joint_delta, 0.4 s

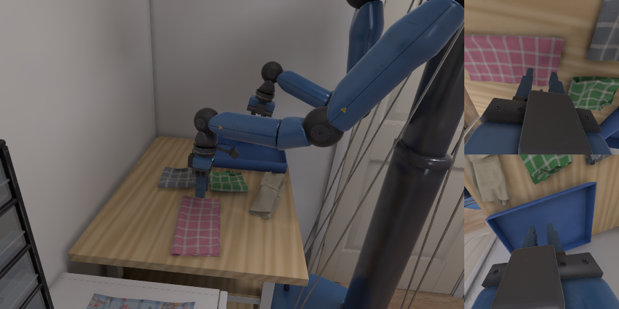R joints 10 -16 128 2 -101 -90, 366 -258 159, 19 0 -98, 97 -16 19, 24. L joints -25 23 64 -5 -87 18, 537 26 60, 4 7 -100, -13 -99 -8, 35. Torso joints 838. Base. Camera 480 828 583, -3 -90 -44, -100 0 6

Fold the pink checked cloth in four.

R530504503505482477500 L490541415515531578500 B500500500
